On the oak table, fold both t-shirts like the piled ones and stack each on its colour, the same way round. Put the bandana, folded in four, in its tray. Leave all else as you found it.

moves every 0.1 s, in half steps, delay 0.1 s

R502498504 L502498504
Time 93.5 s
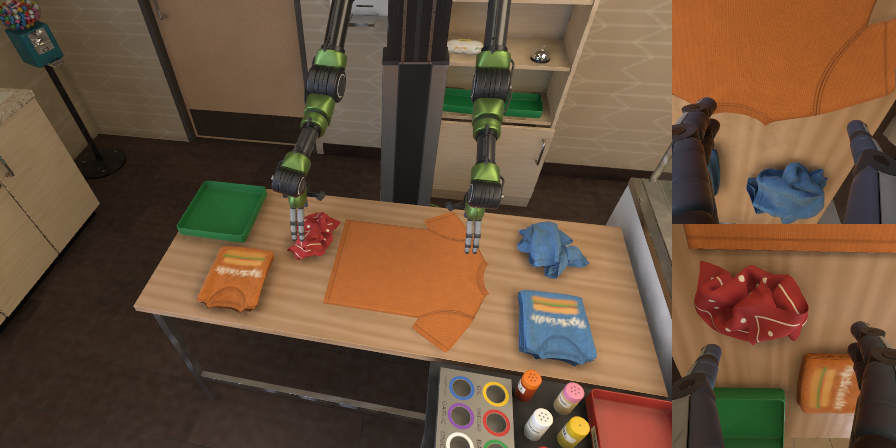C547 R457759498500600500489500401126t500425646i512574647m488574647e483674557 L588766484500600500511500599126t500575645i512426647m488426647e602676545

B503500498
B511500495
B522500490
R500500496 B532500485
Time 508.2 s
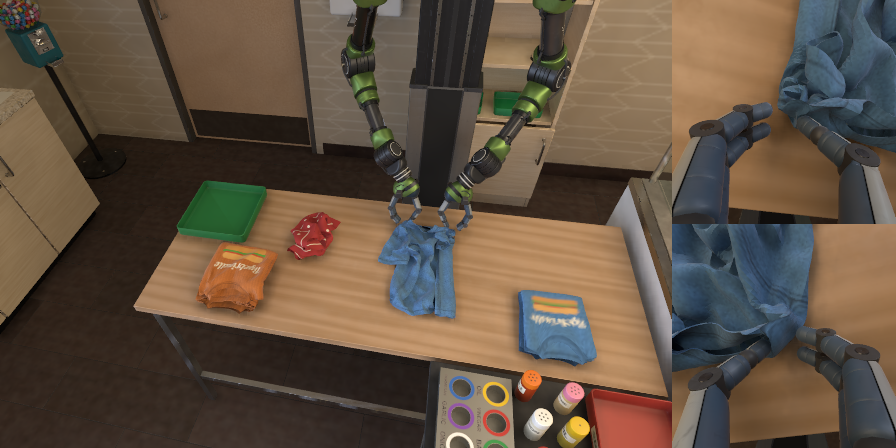C547 R542788521493592461406508534026t500477646i512521647m488521647e509688617 L584787512489592461401493510026t500522645i512479647m488479647e657689581

R498496524526504494500i500501500m500501500 L512496521528496496500t500501500
R498496524528504494500 L512494521528496494500
R498496524528504494500 L512496521526496494500
L507496513520498496500
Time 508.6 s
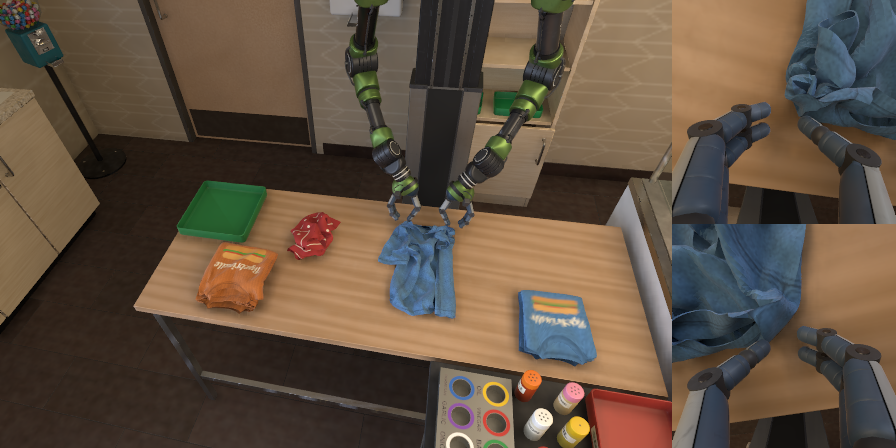C547 R542787525496596474407506537027t500477646i512522647m488522647e512689617 L586787515493597475400494507027t500523646i512479647m488479647e655689583

R499498508512502497500 L505498508
hold
R500500502
hold
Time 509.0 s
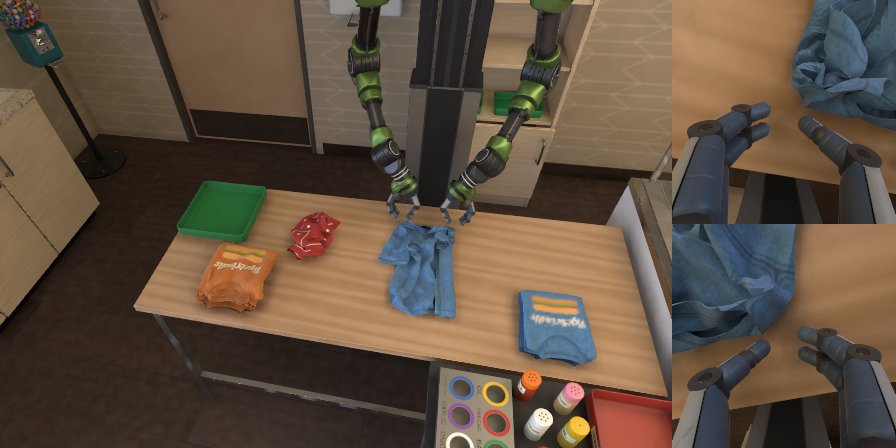C547 R542787527497598480408505538027t500477646i512522647m488522647e514689617 L587787516494598481400495506027t500523646i512479647m488479647e654689584

hold
hold
hold
R500500498
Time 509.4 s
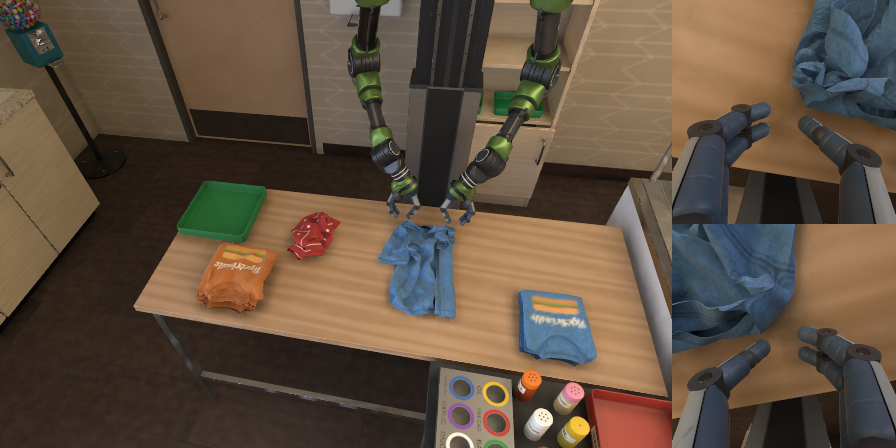C547 R542787527497598481408505538027t500477646i512522647m488522647e513689617 L587787517494598482400495506027t500523646i512479647m488479647e653689584

R500502498 L498502498
hold
hold
hold
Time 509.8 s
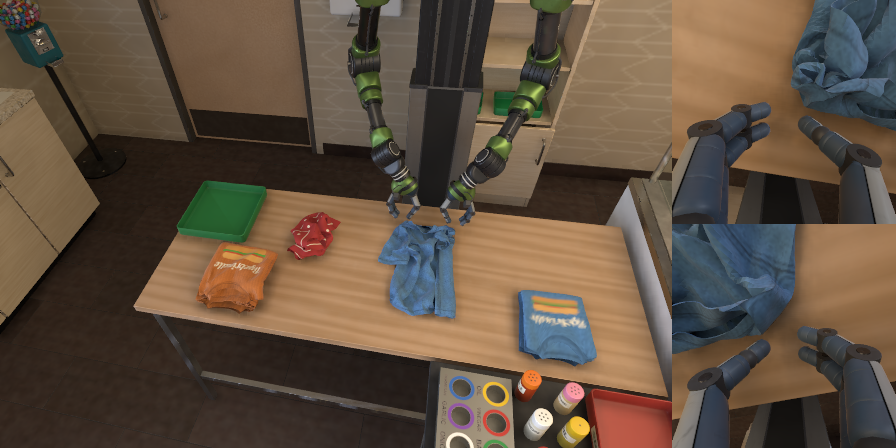C547 R542787527497598481408505538027t500477646i512522647m488522647e514689617 L586787516494598482400495506027t500523646i512479647m488479647e653689584

hold
R498498502506500497500 L504498502506500497500
R497496506512500497500 L506496503512498497500
R494492505516500497500 L508492503516498497500
R492488505516500497500 L510488501516500497500
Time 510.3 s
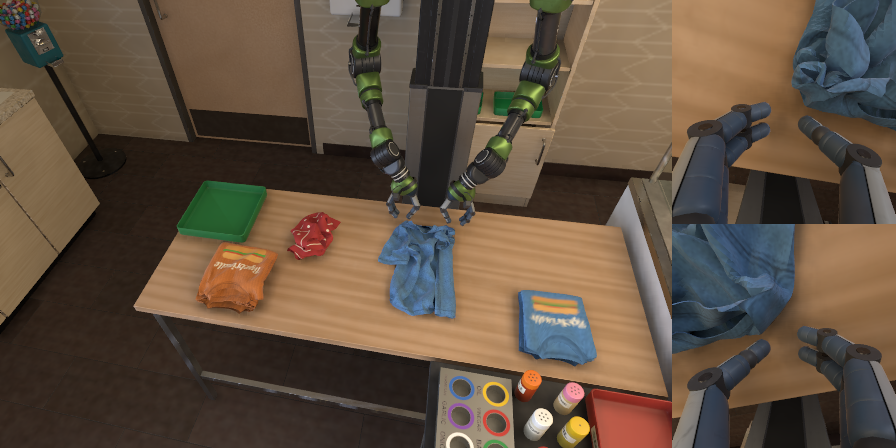C547 R542787527498598483408505538027t500477646i512522647m488522647e515689616 L587787517495599484400496506027t500523646i512479647m488479647e653689584

R490482503514500497500 L512482497514500497500
R486476501514500497500i500499500 L512476495514500497500t500499500
R484470501514500497500 L514470495512500497500
R482464504512500497500t500501500m500499500 L516466497512500497500i500501500m500501500
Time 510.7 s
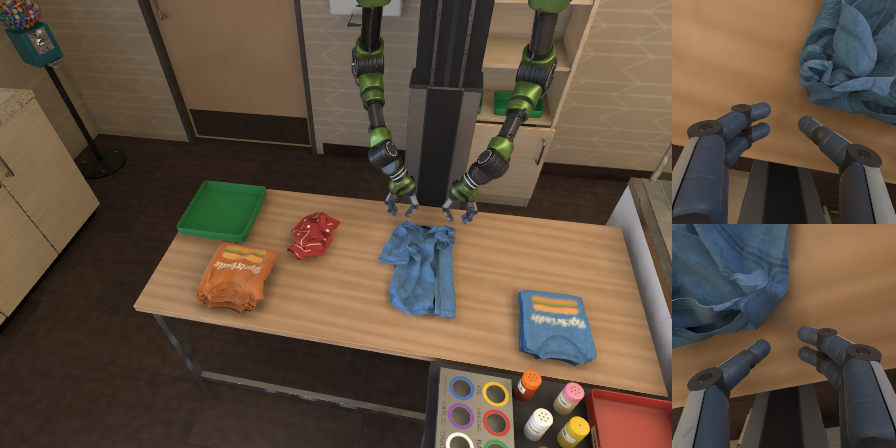C547 R540785528500600491408504539027t500477646i512522647m488522647e518690616 L588784517496600492400497505027t500523646i512479647m488479647e649690585

R482460504510500499500 L518460496510500497500
R482456504510500499500 L518456496510500497500
R480452504508500499500t500501500i500499500m500499500 L520452494508500497500t500499500i500501500m500501500
R480452504 L520452494
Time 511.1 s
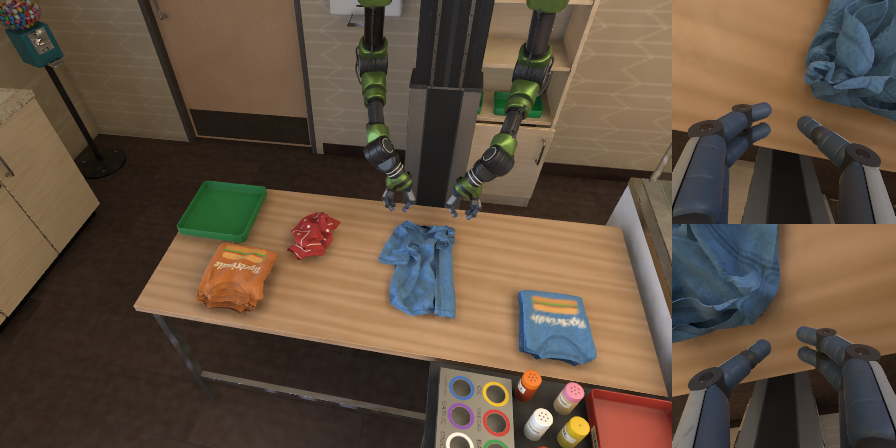C547 R537778528501600497408502539026t500478646i512521647m488521647e522689616 L591778516498600498400498505026t500522645i512479647m488479647e646689587

R486464503504500500500 L514464497
R492478503 L508478499
hold
hold
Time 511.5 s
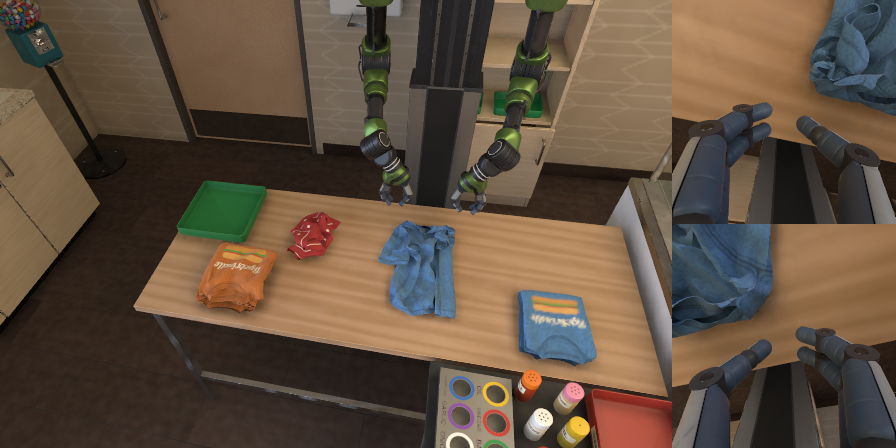C547 R535772529502600499408502539024t500479646i512520647m488520647e524689617 L593772516498600500400498505024t500521645i512480647m488480647e645689589

hold
R500500500
R500502496500502500500 L498500498t500501500i500499500m500499500
R496504480500506500500 L491502491
R491506463500512500500 L484504481t500502500i500498500m500498500
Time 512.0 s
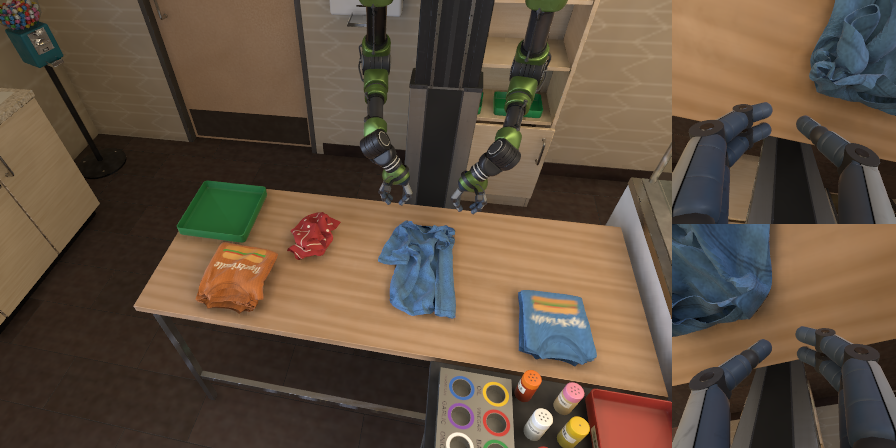C547 R535772529502600500408502539024t500479646i512520647m488520647e524689617 L593772515499600500400499505024t500521645i512480647m488480647e645689589

R487508449500518500500 L478504474
R485510441500520500500m500499500 L473504470t500502500i500498500m500498500
R485510439500522500500 L473506468
R484510437500522500500 L473506468t500502500i500498500m500498500
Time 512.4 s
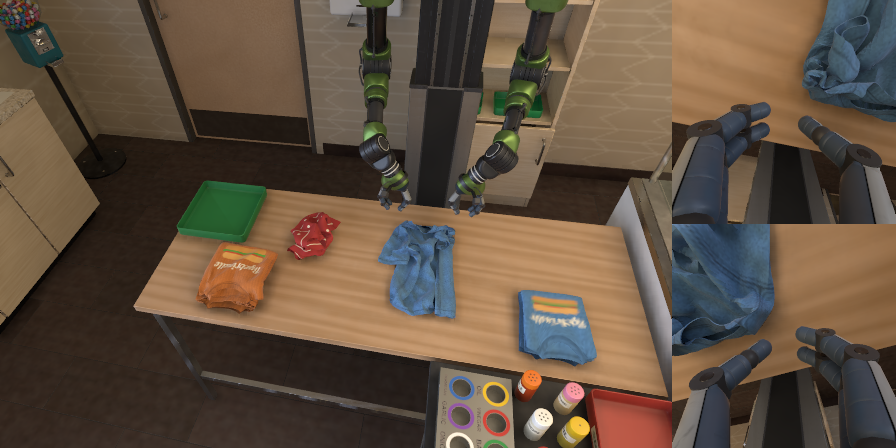C547 R533774522502600500411502546024t500479646i512520647m488520647e524691612 L590773512499600500400499505028t500523645i512478647m488478647e644691585

R485510439500522502500 L473504468500500498500m500498500
R485510439500522502500 L473504470t500502500i500497500m500497500
R485510439500520502500 L471504470i500498500m500498500
R485512439500520500500t500501500i500499500 L473504470t500502500i500498500m500498500
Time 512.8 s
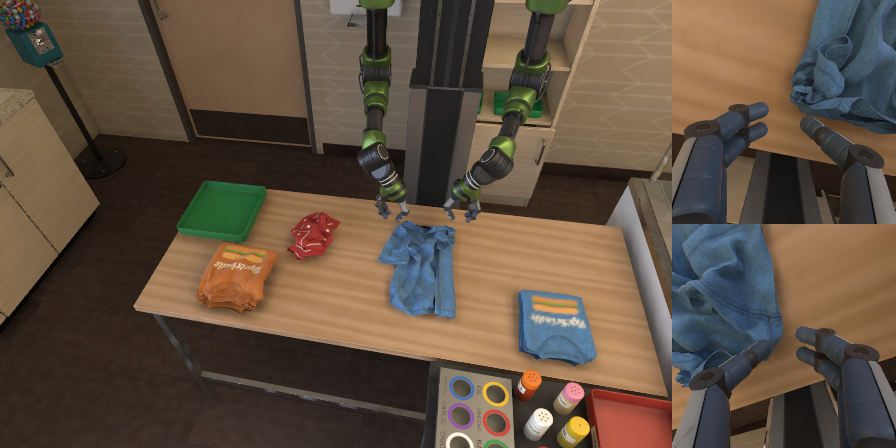C547 R531776511501600500418501558024t500479646i512520647m488520647e523694602 L586774506500600500400500505033t500526646i512475647m488475647e642693578

R485510439500520500500 L473504470
R484510437500522500500 L473504470t500502500i500498500m500498500
R485510439500522502500 L473504470t500502500
R487510439500522502500 L473504470t500502500i500497500m500497500
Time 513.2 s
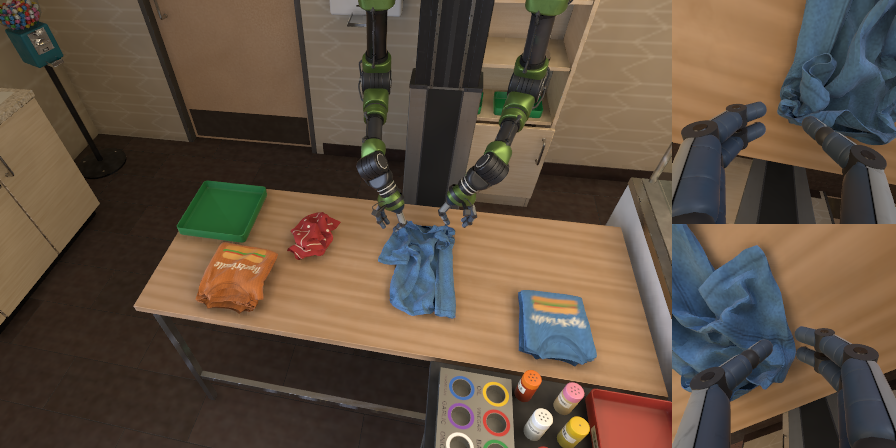C547 R528777501501600500425501567023t500480646i512519647m488520647e523696594 L581775502500600500400500505037t500528646i512473647m488473647e640695572

R487510439498520502500 L473504470t500502500m500498500
R487510439498520500500 L473504470t500502500i500498500m500498500
R485510441500520500500 L473504470500500498500
R485508443500520500500 L473504472
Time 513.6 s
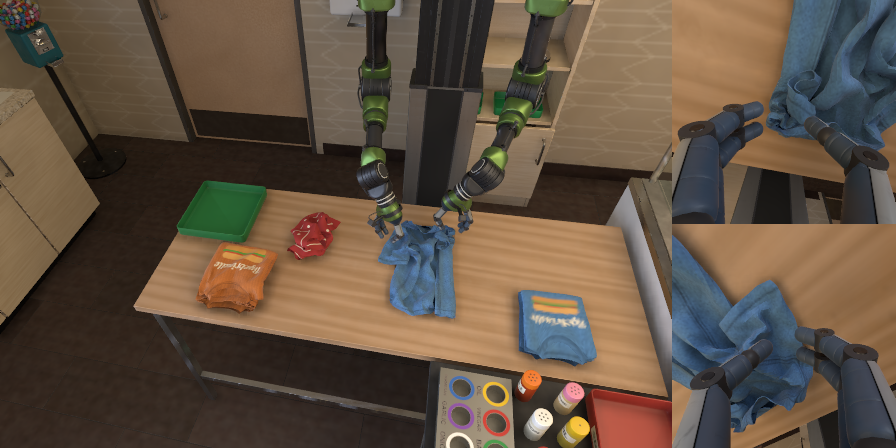C547 R526779493500600500432500574023t500480646i512519647m488520647e522697588 L578775497500600500400500505042t500530646i512471647m488471647e638696568

R488506459500516500500 L480504480
R494502476
hold
L500498502
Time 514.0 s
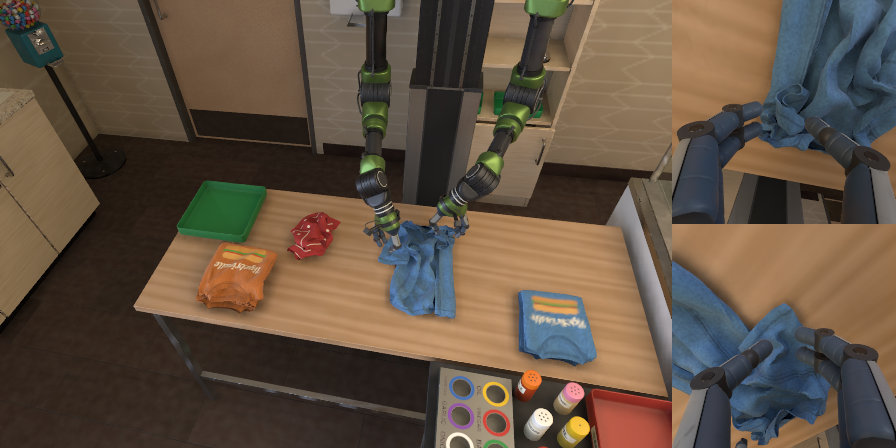C547 R524780485501600501439500580023t500480646i512519647m488520647e521698581 L574776493501600500400501505043t500531646i512471647m488471647e635697563

hold
hold
hold
hold
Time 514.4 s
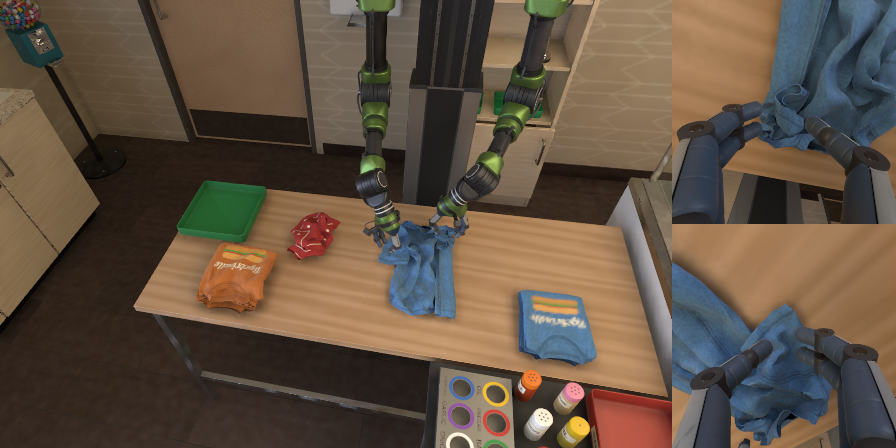C547 R524780485501600500440500580023t500480646i512519647m488519647e521698581 L574776493501600500400501505043t500531646i512471647m488471647e635697563

R500510500500500502500 L498510502500494500500
R500520498 L496520502500490500500
R502528496 L496530502500486500500
R502532496502500502500 L496532502500486500500
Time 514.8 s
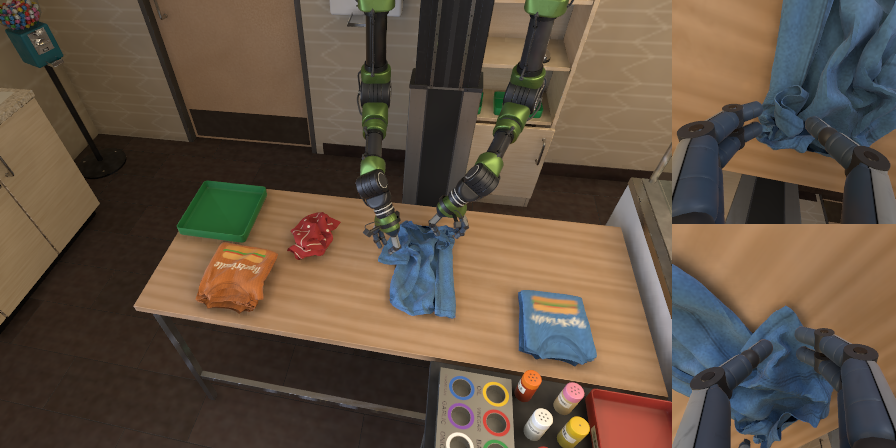C547 R524782484500600500440500580023t500480646i512519647m488519647e521698580 L574777493501600500400501503043t500531646i512471647m488471647e635697563

R499530494 L496532502500488500500
R499528494502500502500 L496530502498488500500
R500524496 L496526502498490500500
R500524498 L498526502498492500500
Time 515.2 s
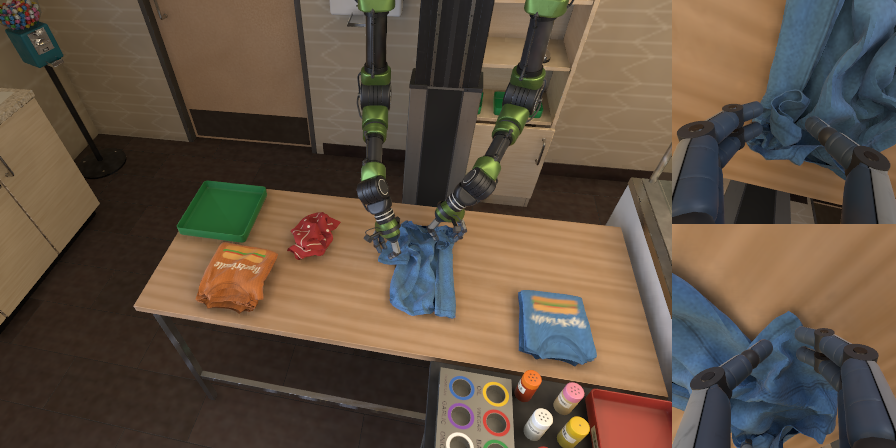C547 R524787483499600501440498580023t500480646i512519647m488520647e521698576 L573782493501600500400501496043t500531646i512471647m488471647e635697562

R500520500 L498522502500494502500
R500518500 L498522502
R500516500 L498520502500496500500
R500514500 L500518502
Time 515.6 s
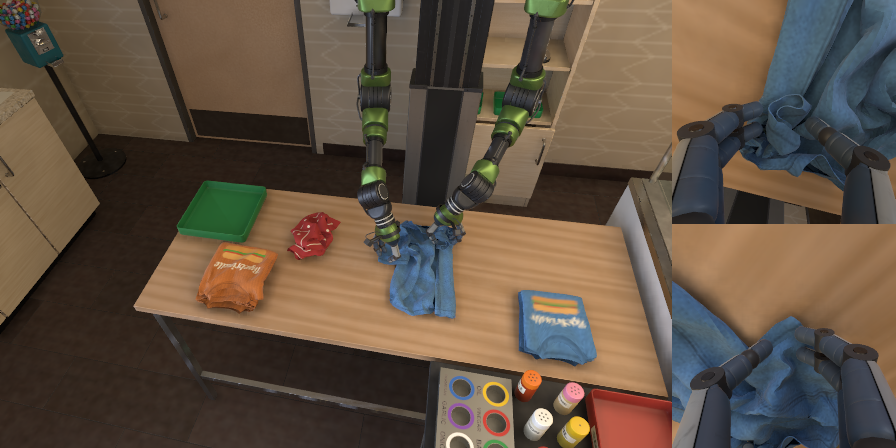C547 R524790483499600502440498580023t500480646i512519647m488519647e521698574 L572787493500600500400500492043t500531646i512471647m488471647e634697561

R500512502 L500516502
R500510502 L500514502
R500510502 L500514502
R500508502 L500512502
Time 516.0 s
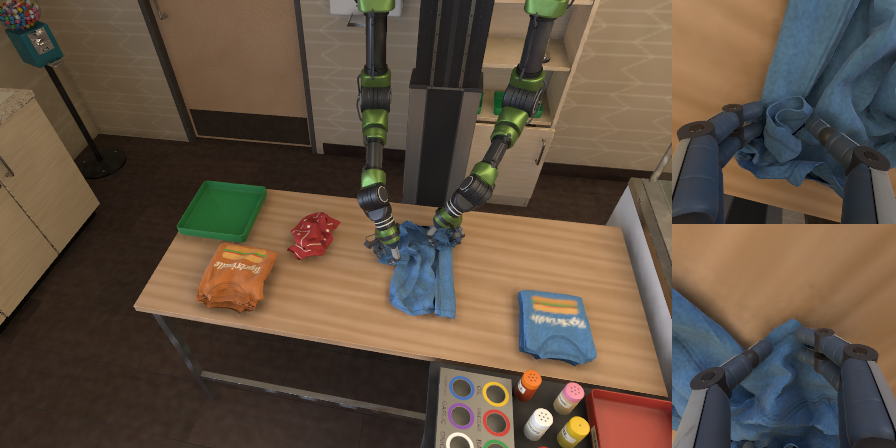C547 R524792483499600502440498580023t500480646i512519647m488520647e521698573 L573789493501600500400501491043t500531646i512471647m488471647e634697560

hold
Rt500499500
hold
hold
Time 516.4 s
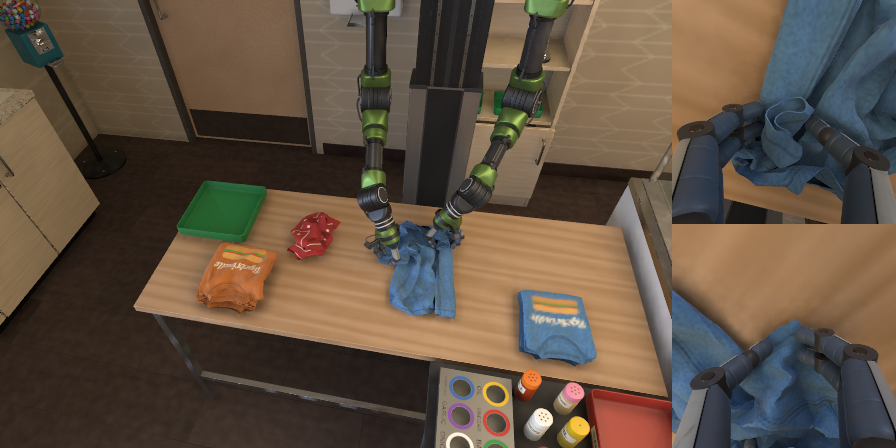C547 R524793483499600502440498580022t500480645i512519647m488519647e521698573 L572791493501600500400501491043t500531646i512471647m488471647e633698559

hold
Lt500499500i500501500m500501500
Rt500508497i500494498m500494498 Lt500494499i500505499m500505499
Rt500516494i500488496m500487496 Lt500489497i500509498m500508498
Rt500521491i500484494m500483494 Lt500488497i500510498m500510498
Rt500514494i500488496 Lt500493499i500506499m500506499
Rt500504499i500495499m500495499 Lt500498500m500503500
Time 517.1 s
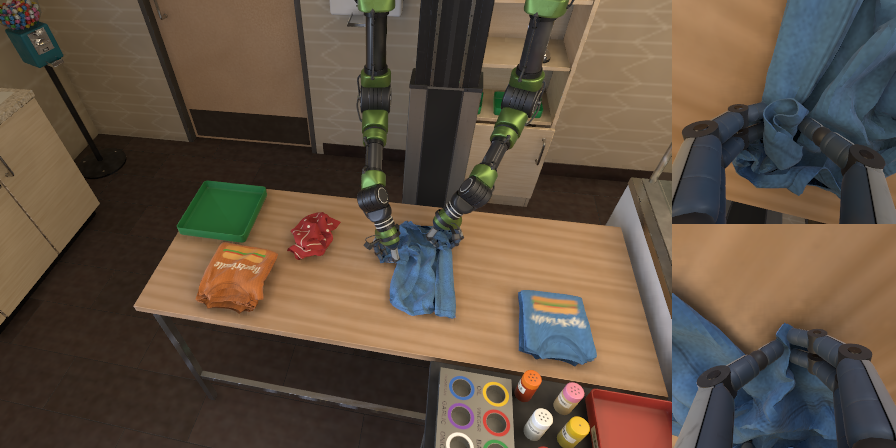C547 R524794483499600502440498580000t500494640i512509643m488509643e521698572 L572791493501600500400501491026t500521643i512478645m488477645e633698559

Rt500501501i500497500m500497500 Lt500501501
Rt500500501i500498500m500498500 Lt500504501i500498501m500498501
Rt500499502i500499501 Lt500506502i500495501m500496501
Rt500497502i500501501m500500501 Lt500506501i500495501m500495501
Rt500497502m500501501 Lt500504501
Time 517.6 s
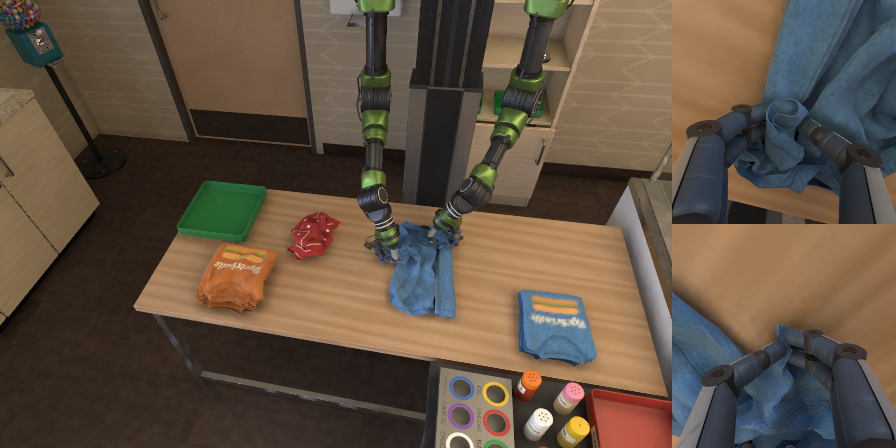C547 R524793483499600502440498580000t500494641i512508644m488508644e521698573 L572791493501600500400501491026t500522644i512479646m488479646e633698560

Rt500497502i500502501
Rm500502501 Lt500497500i500502500m500502500
Rt500497501i500502501 Lt500489497i500508498m500508498
Rt500496502i500503502m500503502 Lt500482494i500514496m500514496
Rt500496502i500503501m500503501 Lt500484494i500513496m500514496
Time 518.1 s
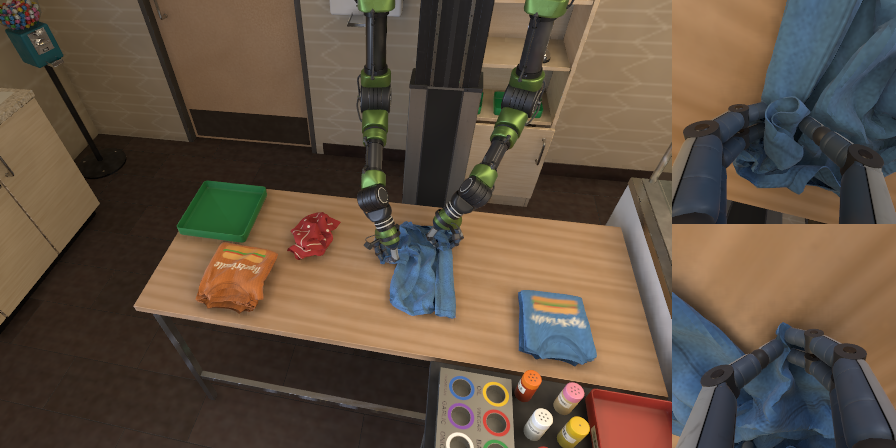C547 R524793483499600502440498580002t500490644i512510645m488509645e521698573 L572791493501600500400501491022t500519644i512480645m488480645e633698559

Rt500500501i500499500m500500501 Lt500488495i500511497m500511497
Rt500508497i500493498m500494498 Lt500497500i500505500m500505500
Rt500514493i500488495m500489495 Lt500502503i500500502m500500502
Rt500512494i500490496m500490496 Lt500504503i500498502m500498502
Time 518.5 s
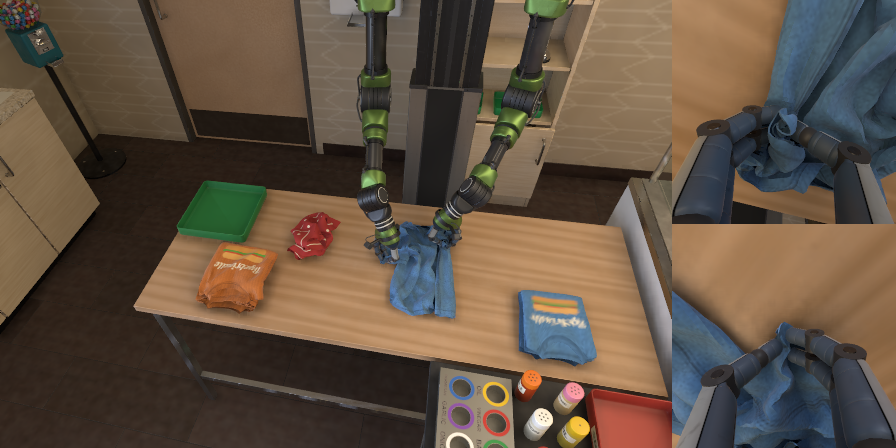C547 R524793483499600502440498580001t500491644i512509646m488509646e521698573 L572791493501600500400501491000t500507639i512491643m488491643e633698559

Rt500507497i500494498m500493498 Lt500504503i500498502
Rt500514493i500488495m500487495 Lt500503502i500498501m500498501
Rt500523486i500481490m500480490 Lt500505502i500496501m500496501
Rt500524485i500480490m500479489 Lt500506502i500494501m500494502
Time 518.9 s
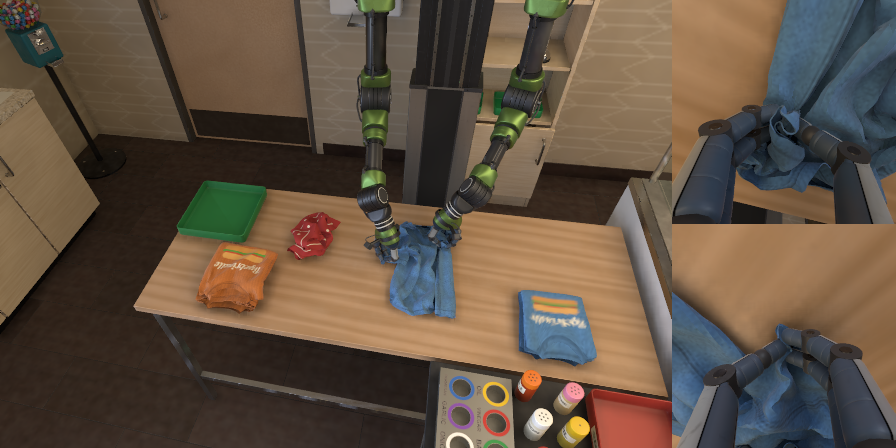C547 R524793483499600502440498580000t500494643i512506645m488507645e521698573 L572791493501600500400501491006t500512643i512488645m488488645e633698559

Lt500506502
Ri500481490 Lm500496501
Rt500524485m500479489
Lt500497499i500501500m500502499
Lt500492497i500505499m500507498
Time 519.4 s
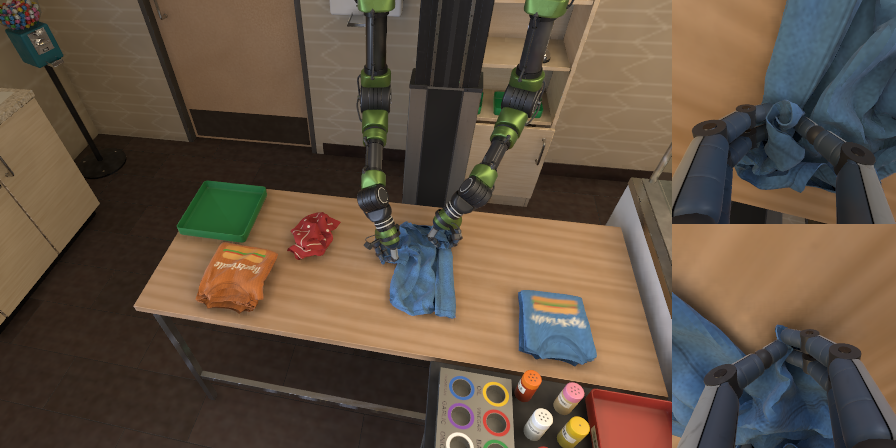C547 R524793483499600502440498580000t500495642i512505645m488507645e521698573 L572791493501600500400501491018t500518646i512483646m488483647e633698559

Lt500487495i500510497m500511497
Lt500487494i500510496m500511496
Lt500484492i500514494m500514494
Lt500488494i500510496m500511495
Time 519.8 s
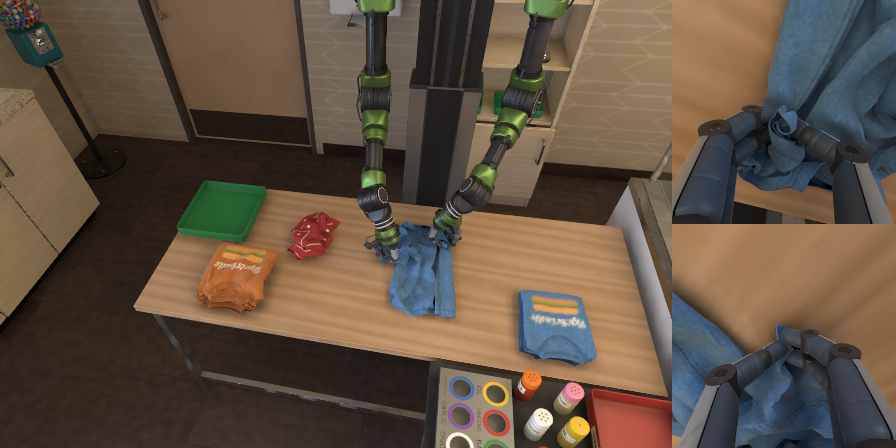C547 R524793483499600502440498580000t500495642i512505645m488507645e521698573 L572791493501600500400501491000t500506641i512492643m488492644e633698559

Lt500482490i500514494m500516493
Lt500481489i500516493m500518492
Lt500480489
Lt500480488m500518491
Li500516492
Li500517492m500519491
hold
hold
hold
Lt500479488
hold
hold
Lt500479487
Li500518491m500520490
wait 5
R500490502 L502484502
R500480502500498500500 L502472502500502500500
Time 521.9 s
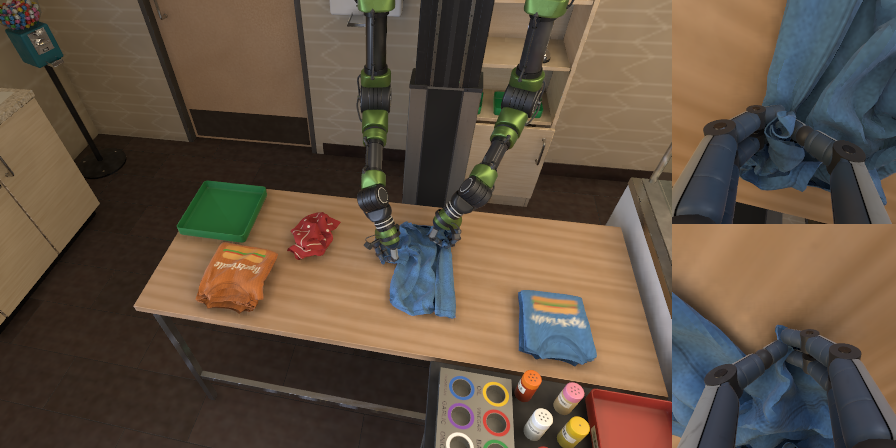C547 R524793483499600502440498580000t500495642i512505645m488507645e521698573 L572791493501600500400501491000t500505641i512493644m488493644e633698559

R498472504498496500500 L504462500
R499468506498496500500 L506458499
R497470508498494500500 L508460499
R497470508498492498500 L510462499500502500500
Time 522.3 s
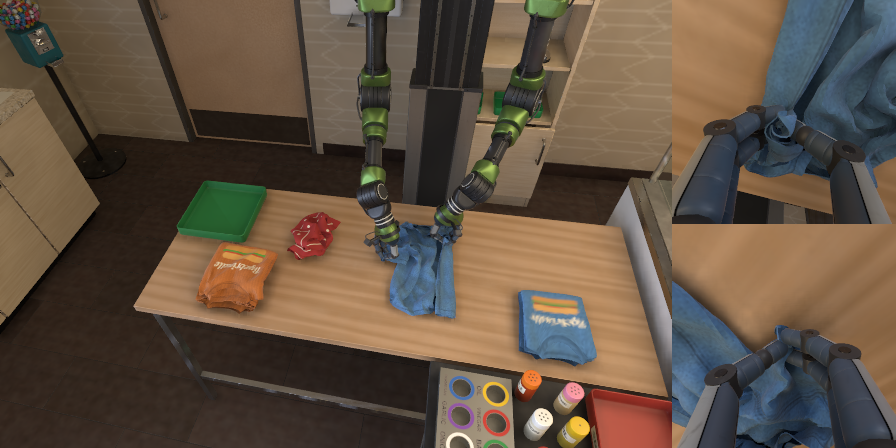C547 R523789483499600501439498579000t500495642i512505645m488507645e521698575 L573785493501600500400501492000t500505641i512493644m488493644e635697561

R495474508498492498500 L510468499
R495476510498492496500 L512472499
R493480513500490496500 L514476499500502500500
R491480515500488496500 L518480498500502502500
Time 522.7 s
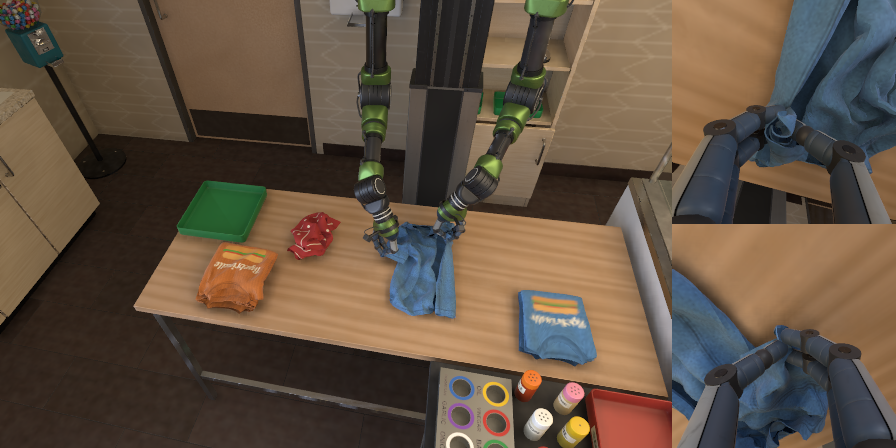C547 R522785485500600500435500576000t500495642i512505645m488507645e521698578 L575780493500600500400500493000t500505641i512493644m488493644e636697564

R488482519500486496500 L522482496500502504500
R486482525497484494500 L528484496501502506500
R485484531497480494500 L534484495501504506500
R483484536497478492500i500480489 L538486495501504508500
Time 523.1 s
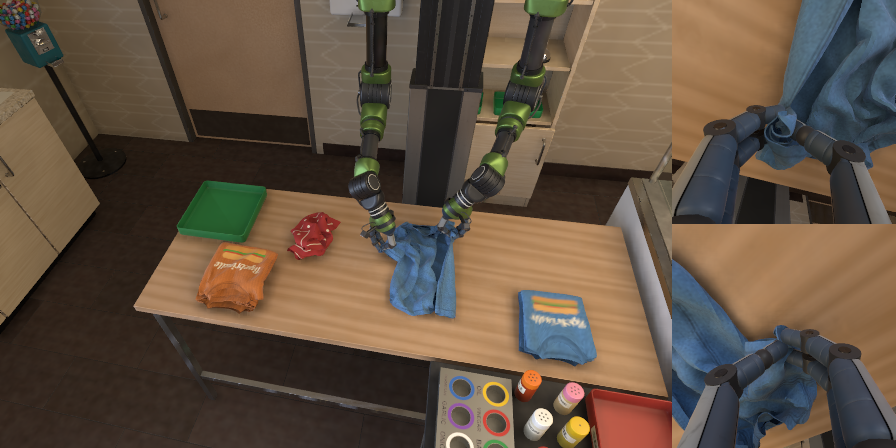C547 R520782488503600499428503570000t500495642i512505645m488507645e522698581 L579777492498600500400498494000t500505641i512493644m488493644e636697566

R481486538497478492500 L542486494503504508500
R479486540497476490500 L543488492503502510500
R481488540497476490500 L545490492503502510500
R479490540495476490500 L545492492501504510500
